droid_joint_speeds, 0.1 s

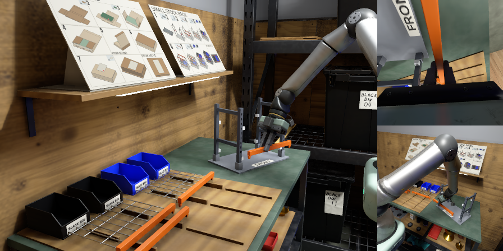R joints 61 43 36 112 11 35 74, 488 -154 945, 21 45 -87, -90 43 0, 13. Torso joints 595. Base. Camera 176 1080 1319, 45 -86 -22, -89 -46 0

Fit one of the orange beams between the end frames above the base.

[-0.07, 0.20, -0.15, -0.49, -0.07, 0.30, -0.04, 1.00, 0.000, 0.000, 0.000, 0.00]
